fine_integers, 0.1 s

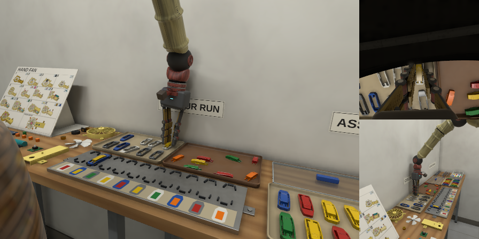R 714 42 35, 0 9 -100, -10 -99 -9, 19. Base. Camera 85 -257 267, 90 38 -22, 40 -92 4
71421,4193,3464,-30517,1494,13,1867,0,0,0

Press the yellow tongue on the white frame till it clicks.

71409,4201,3837,-30531,1475,13,1865,0,3,1
